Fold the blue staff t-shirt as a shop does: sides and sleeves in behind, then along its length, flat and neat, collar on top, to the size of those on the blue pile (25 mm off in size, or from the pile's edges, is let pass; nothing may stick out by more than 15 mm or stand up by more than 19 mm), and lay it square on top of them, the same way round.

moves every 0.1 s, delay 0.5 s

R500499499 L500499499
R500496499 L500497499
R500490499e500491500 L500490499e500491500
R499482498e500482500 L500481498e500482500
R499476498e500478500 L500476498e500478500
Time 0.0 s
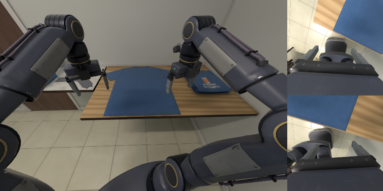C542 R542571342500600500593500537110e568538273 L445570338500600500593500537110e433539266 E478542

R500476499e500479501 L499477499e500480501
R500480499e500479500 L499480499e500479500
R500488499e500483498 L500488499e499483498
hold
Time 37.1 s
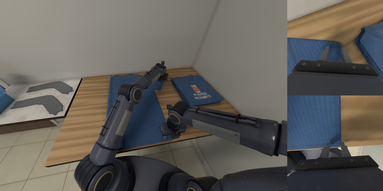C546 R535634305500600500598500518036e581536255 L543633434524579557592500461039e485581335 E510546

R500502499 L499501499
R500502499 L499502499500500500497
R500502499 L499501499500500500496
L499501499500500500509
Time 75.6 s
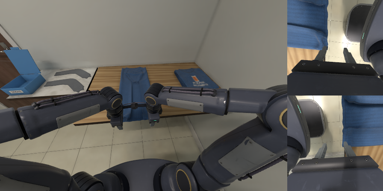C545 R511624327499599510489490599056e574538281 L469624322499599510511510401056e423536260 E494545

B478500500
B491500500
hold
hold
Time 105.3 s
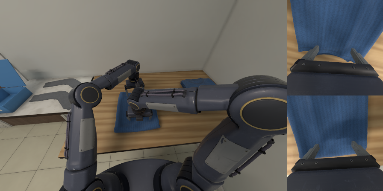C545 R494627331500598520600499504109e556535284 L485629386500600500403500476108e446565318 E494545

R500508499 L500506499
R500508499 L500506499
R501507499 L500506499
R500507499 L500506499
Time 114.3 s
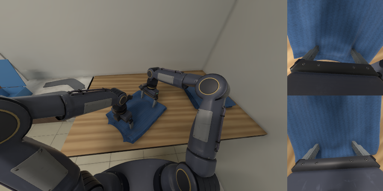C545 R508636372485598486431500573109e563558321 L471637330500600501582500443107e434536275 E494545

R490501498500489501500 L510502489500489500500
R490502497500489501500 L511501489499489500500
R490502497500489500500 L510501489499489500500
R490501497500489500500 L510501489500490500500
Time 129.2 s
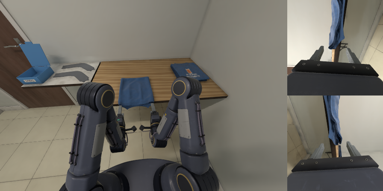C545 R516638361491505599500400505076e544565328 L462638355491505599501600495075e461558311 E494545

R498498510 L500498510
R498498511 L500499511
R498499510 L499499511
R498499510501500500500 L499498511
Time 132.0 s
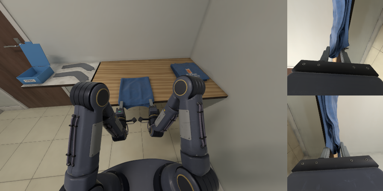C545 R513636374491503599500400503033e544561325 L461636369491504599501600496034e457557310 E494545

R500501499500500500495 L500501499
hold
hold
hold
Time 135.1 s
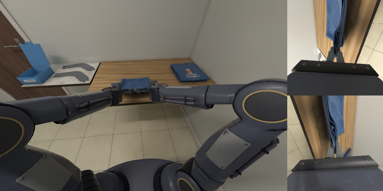C545 R513610383492556582495417556006e564537286 L460611378492556582505583444008e439534269 E494545

R499491504494500499500 L500491504494500499500
R499492504495500499500 L499492503495500499500
R500494503496500499500 L500494503496500500500
R500496501 L500496501497500500500
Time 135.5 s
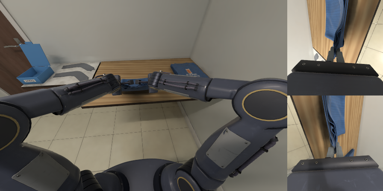C545 R512604386493568573494427568006e565538288 L460604381493568573507573432008e436535271 E494545

R500498500499500500500
hold
R500499499 L500499499
hold
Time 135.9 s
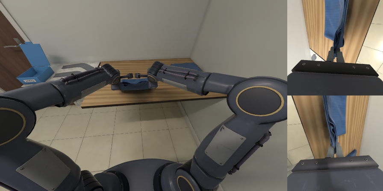C545 R512601388494575566493433574006e564539291 L460601383494574567508567426008e435536274 E494545

hold
hold
R500497499 L500498499
R500494499e498494499 L500494499e501495501
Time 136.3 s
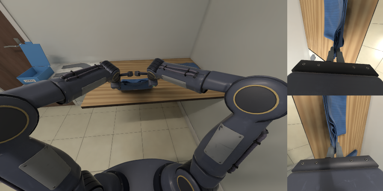C545 R512600389494577564493436576006e564539292 L460600384494577564507564424008e435536276 E494545

R500489499e498488499 L500489499e501489501
R500484499e499484500 L500484499e501484501
R501480499e500482500 L500480499e500481501
R500476499e501480500 L500476499e500479500
R500473499e501479500 L500473499e500479500
R500475499e500479500 L500474499e500479500
R500479499e500480500 L500478499e500480500
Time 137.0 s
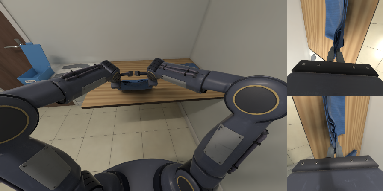C545 R512600389494577564493436576006e563538291 L460600384494577564507564424008e435536275 E494545

R500479499e500480500 L500479499e500480500
R501480499e500480500 L500480499e500480501
R501479499e500479500 L500478499e500479501
R500478499e500479500 L500477499e500479501
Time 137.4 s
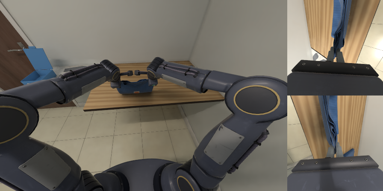C545 R512598389494577564493436576006e563539291 L460598384494577564507564424008e435536275 E494545

R500478498e500479501 L500478499e500479501
R500478498e500479500 L500478499e500479501
R500479499e500479501 L500480499e501479501
R500478499e500479501 L500479499e501479501
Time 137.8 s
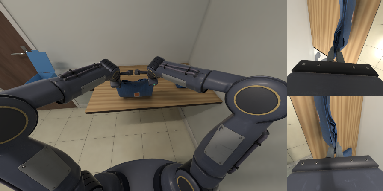C545 R512598389494577564493436576006e563539291 L460598384494577564507564424008e435536275 E494545

R500477499e500479501 L500477499e500479500
R500479499e500479500 L500478498e500479500
R500478499e500479500 L500478498e500479500
R500478499e500479500 L500478499e500480501
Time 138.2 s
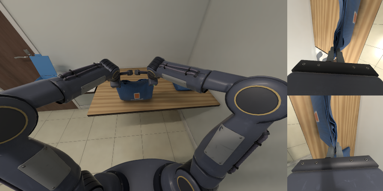C545 R512598389494577564493436576006e563539291 L460598384494577564507564424008e435536275 E494545

R500479499e500480500 L500479499e500480501
R500480499e500480501 L500479499e501480501
R500479499e500480501 L500479499e501480501
R500479499e500480500 L500479499e500480501
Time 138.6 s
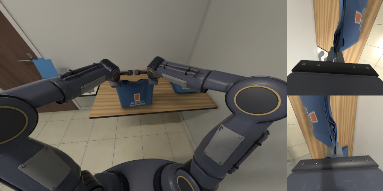C545 R512598389494577564493436576006e563539291 L460598384494577564507564424008e435536275 E494545

R500480498e500480500 L500480499e500480501
R500481498e500480501 L500481499e501480501
R500484499e500480501 L500484498e501480502
R500488499e499484502 L500489498e501484502
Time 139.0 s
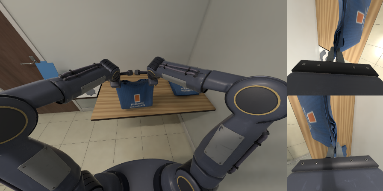C545 R512598389494577564493436576006e563539291 L460598384494577564507564424008e435536275 E494545

R500493499e500492501 L500494499e501492501
hold
hold
hold
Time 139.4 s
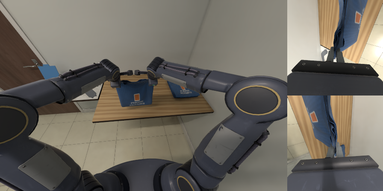C545 R512598389494577564493436576006e563538291 L460598384494577564507564424008e435535275 E494545

hold
hold
hold
hold
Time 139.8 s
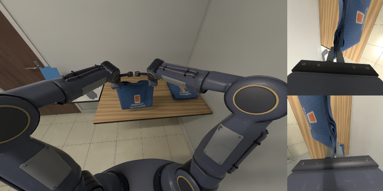C545 R512600389494577564493436576006e563539291 L460600384494577564507564424008e436536276 E494545

hold
hold
hold
hold
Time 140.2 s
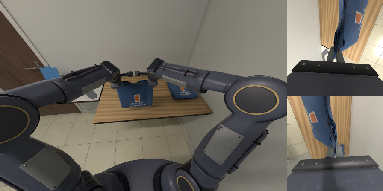C545 R512600389494577564493436576006e563539291 L460600384494577564507564424008e436536276 E494545

hold
R502499496500499500500 L502498495
R505499493499499499500 L505499491499499499500
R507499491499499498500 L507499488498498499500
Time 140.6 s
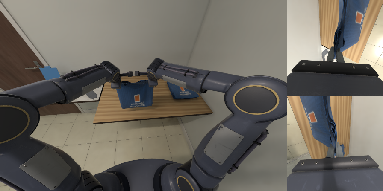C545 R512600389494577564493436576006e563539291 L460600384494577564507564424008e436536276 E494545

R507499491499499498500 L507499488
R507499490498498499500 L508499487499498499500
R507499489498498498500 L509499485498498499500
R509499489498499498500 L509499484497498499500
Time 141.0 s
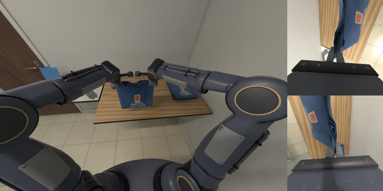C545 R512600389494577564492436576006e564539291 L460600384494577564508564424008e436536275 E494545

R509499488498498498500 L509499483497498498500
R510500487498498498500 L511500482498498498500
R510500486498498497500 L511500481498497499500
R511499486498498497500 L512499480497497499500
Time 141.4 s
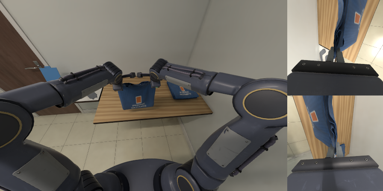C545 R516600385494579562489438578006e566538288 L464600378493578562511562422008e436536273 E494545

R511499486497498497500 L512499480497497498500
R512500485497498497500 L513499479497497498500
R512500484497498497500 L513500478497497499500
R513500484497497497500 L514500477497497499500
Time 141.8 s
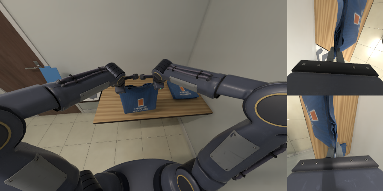C545 R520600380495580559485441579006e568537284 L468600371493581559515559421008e435535270 E494545

R513499484497497497500 L514499477497497498500
R513499483497497497500 L514499477496497498500
R512500483497498497500 L514500476496497498500
R513500483497498497500 L515500476496497498500
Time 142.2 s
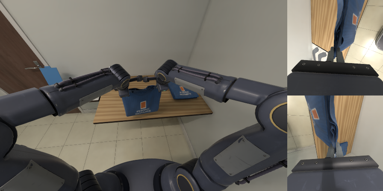C545 R524600374497583556480445581006e571537279 L473600363492583555520555419008e435534267 E494545

R513500483497497497500 L515499476497496498500
R513499483497497496500 L515499476497496498500
R513499482497498496500 L515500476496497498500
R513499483497498497500 L515500477496497498500
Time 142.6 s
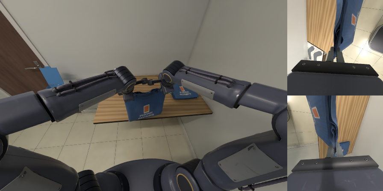C545 R530600367498585552474449582006e574537273 L479600353492586550525550417008e435534265 E494545

R513500483497497497500 L515500476496497498500
R512500483497497497500 L514500477497497499500
R512499483497497496500 L514499477497497498500
R511499484497498496500 L514499477497497498500
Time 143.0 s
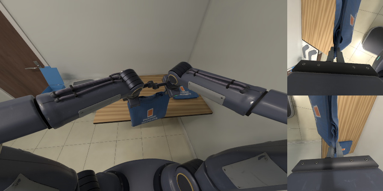C545 R535601360500587548469454583006e576537267 L486600343492589545531545416008e436533263 E494545

R511500484497498497500 L514499477497497498500
R511500485498498497500 L513500479497497498500
R511499485498497497500 L513500480497497499500
R510499486497497497500 L513499481497497499500
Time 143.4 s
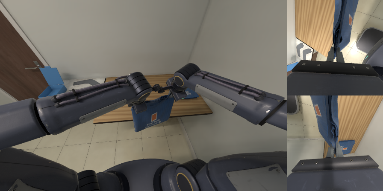C545 R540601354502589545464458584006e578537260 L492601335492591541535541416008e437533262 E494545

R509499487498498498500 L512499481497497498500
R509500487498499498500 L511499482497498498500
R508500487498498497500 L510500483497498499500
R507500488498498497500 L509500485498498499500
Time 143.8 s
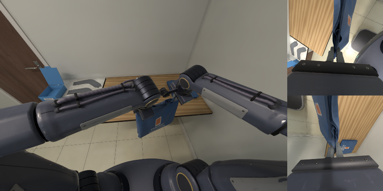C545 R545601348504591542460463584006e579538255 L498601326493593536540536416008e438533261 E494545

R507499489498499498500 L509500486498498499500
R507499490498499498500 L508499486498498499500
R506499491498498498500 L507499487498498499500
R505499492 L506499489498498499500
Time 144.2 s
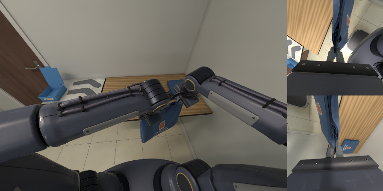C545 R550601342506592538455468584006e580539250 L504601317493595531544531416008e440533261 E494545

R504500493499499498500 L506499491
L503500494
R501499498 L500500497500500499500
L499499499
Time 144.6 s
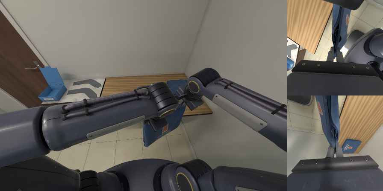C545 R553601338508593536453471583006e581540246 L507601312494596529547528417008e442532261 E494545

R499499499
hold
hold
hold
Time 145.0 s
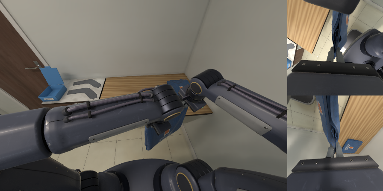C545 R555601335509593535451474583006e581541244 L510601308494596527549526417008e443532261 E494545

hold
hold
hold
hold
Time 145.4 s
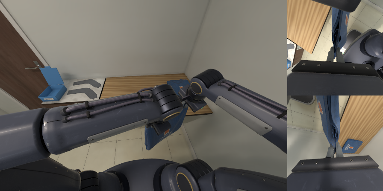C545 R555601335509593535451474583006e581541244 L510601308495596527549526417008e442532261 E494545

B503499499
B509497496
B517495492
B525493489
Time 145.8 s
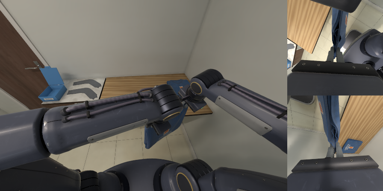C545 R555601335509593535451474583006e581541244 L510601308495596527549526417008e442532261 E494545

B532491486
B538489482
B543488480
B550485477
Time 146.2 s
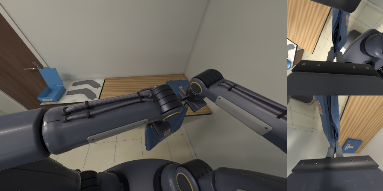C545 R555601336509593535451474583006e581541244 L510601309495596527549526417008e442532261 E494545

B555484475
B558483473
B563481471
B565480470
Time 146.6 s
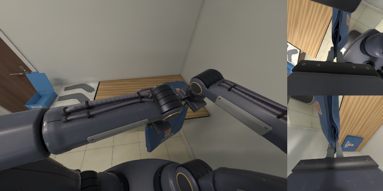C545 R555601335509593535451474583006e581541242 L510601309495596527549526417008e442532258 E494545

B568480469
B569479468
B570479468
B568479469
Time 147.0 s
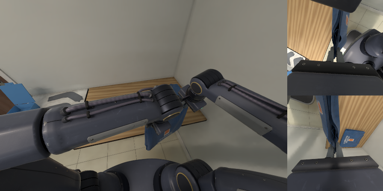C545 R555601335509593535451474583006e581541241 L510601308495596527549526417008e442532257 E494545

B569479469
B566480470
B562482472
B560482472
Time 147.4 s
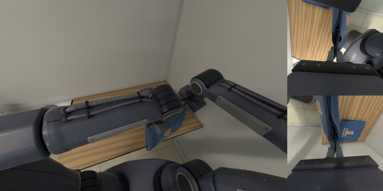C545 R555601335509593535451474583006e581541241 L510601308495596527549526417008e442532256 E494545

B554483475
B550485477
B544487480
B539489482
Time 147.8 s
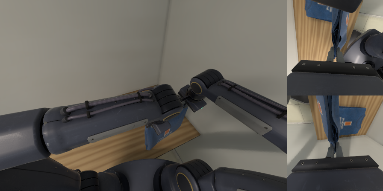C545 R555601335509593535451474583006e581541243 L510601308495596527549526417008e442532260 E494545

B532491485
B524493489
B517495492
B510497496
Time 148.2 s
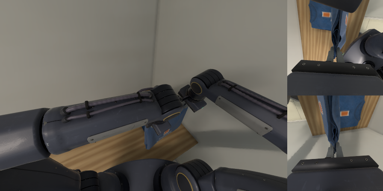C545 R555601335509593535451474583006e581541241 L510601308494596527549526417008e442532257 E494545

hold
hold
hold
hold
